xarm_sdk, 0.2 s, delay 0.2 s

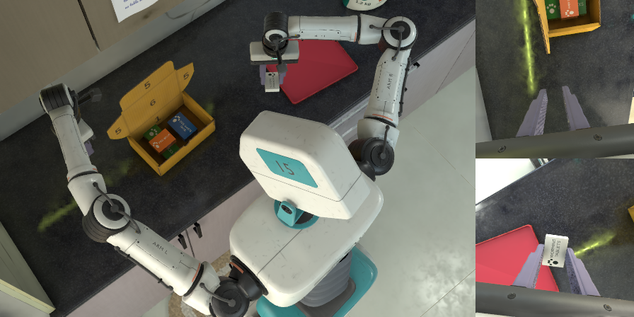R 440 -319 110, 0 -1 -100, 67 74 -1, 41. L 615 219 191, 0 1 -100, -100 1 0, 30. Base. Camera -130 371 1619, 28 -27 -92, -70 -71 0
right.set_servo_cartesian([439.7, -318.5, 110.1, -179.7, 0.2, 137.9])
right.set_gripper_position(272)
left.set_servo_cartesian([614.6, 219.4, 190.6, -179.8, 0.4, -90.5])
left.set_gripper_position(196)
base.move(0.0, 0.0, 0.0)

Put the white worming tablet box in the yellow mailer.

right.set_servo_cartesian([468.0, -239.0, 123.2, -179.8, -0.1, 171.7])
right.set_gripper_position(252)
left.set_servo_cartesian([614.3, 219.3, 191.1, -179.8, 0.3, -90.5])
base.move(0.0, 0.1, 0.0)
